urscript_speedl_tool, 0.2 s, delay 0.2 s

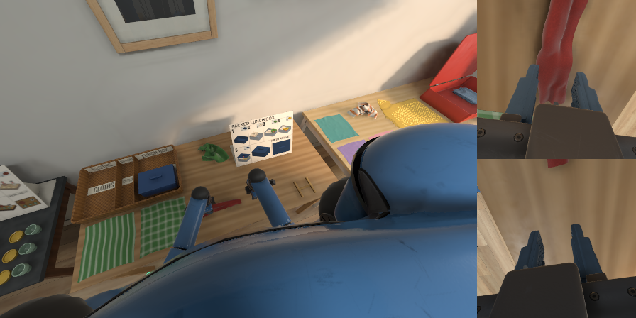R 80 849 291, 1 100 0, -34 0 94, 35. L -165 901 230, 1 100 0, 34 0 -94, 42. Base. Camera 1726, 0 85 52, 100 0 0

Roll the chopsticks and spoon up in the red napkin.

speedl(in_tool([0.121, 0.019, 0.072, 0.00, 0.00, 0.00]), a=5) # right
rq_move(159) # right
speedl(in_tool([-0.109, 0.026, -0.005, 0.01, -0.02, 0.00]), a=5) # left
rq_move(153) # left
set_base([0.000, 0.000, 0.00])
